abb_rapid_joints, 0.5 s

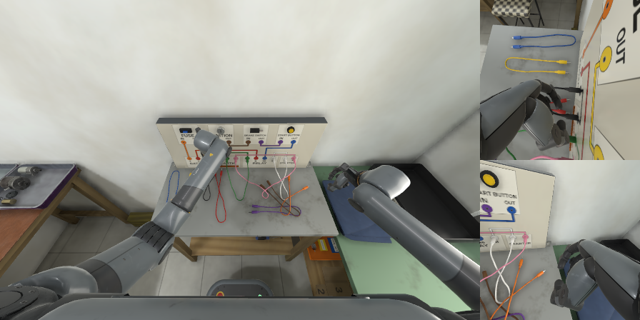R joints -19 61 -5 129 30 -61 79, 475 -351 168, 12 35 -93, 82 -56 -11, 11, tips 18 27 107, 26 65 109, 6 44 75, -13 40 67. L joints 28 6 -22 82 10 -94 162, 643 116 101, 58 -42 -70, 42 -59 69, 12, tips 17 -27 108, 26 -66 109, 6 -44 77, -13 -40 67. Torso joints 748. Base. Head 0 49. Camera 129 0 700, 66 0 -75, 0 -100 0
T_ROB_R: MoveAbsJ [-19.3,61.0,-4.7,129.3,30.4,-60.6,79.1], vmax, fine, tool0;
T_ROB_R: g_MoveTo 10.8;
T_ROB_R: Set_thumb [17.7,27.0,107.3];
T_ROB_R: Set_index [25.6,65.2,108.9];
T_ROB_R: Set_middle [5.6,43.5,74.9];
T_ROB_R: Set_ring [-13.1,40.0,66.8];
T_ROB_L: MoveAbsJ [27.9,6.1,-21.7,81.7,10.3,-93.6,162.4], vmax, fine, tool0;
T_ROB_L: g_MoveTo 11.7;
T_ROB_L: Set_thumb [17.3,-26.8,108.2];
T_ROB_L: Set_index [25.7,-65.6,108.9];
T_ROB_L: Set_middle [5.6,-44.2,76.7];
T_ROB_L: Set_ring [-13.1,-40.2,66.8];
Set_torso [747.5];
Set_base [0.0,0.0,0.0];
Set_head [0.1,48.7];

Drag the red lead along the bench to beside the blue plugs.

T_ROB_R: MoveAbsJ [-19.3,61.1,-4.5,129.4,30.6,-60.7,79.0], vmax, fine, tool0;
T_ROB_R: g_MoveTo 10.9;
T_ROB_R: Set_thumb [17.7,26.9,107.3];
T_ROB_R: Set_index [25.4,65.4,108.5];
T_ROB_R: Set_middle [5.6,44.1,75.7];
T_ROB_R: Set_ring [-13.3,39.9,66.5];
T_ROB_L: MoveAbsJ [22.0,15.2,-26.4,97.6,16.8,-101.0,138.5], vmax, fine, tool0;
T_ROB_L: g_MoveTo 11.5;
T_ROB_L: Set_thumb [17.2,-26.9,108.1];
T_ROB_L: Set_index [25.7,-65.7,108.9];
T_ROB_L: Set_middle [5.6,-44.3,75.0];
T_ROB_L: Set_ring [-13.3,-39.8,66.8];
Set_torso [746.2];
Set_head [0.2,48.7];
